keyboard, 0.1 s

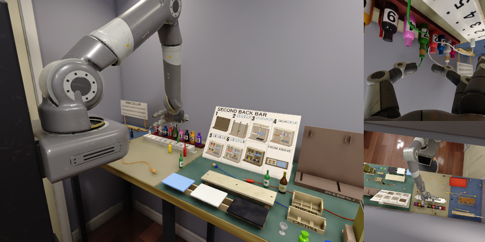R -42 281 1098, -1 56 83, -100 1 -2, 31, tips 0 -28 158, 30 124 157, 0 26 160, -30 124 157. Base. Camera 1275, 0 25 97, 100 -1 0

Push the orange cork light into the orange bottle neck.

> a4 f1 s15 k4 q2 z2
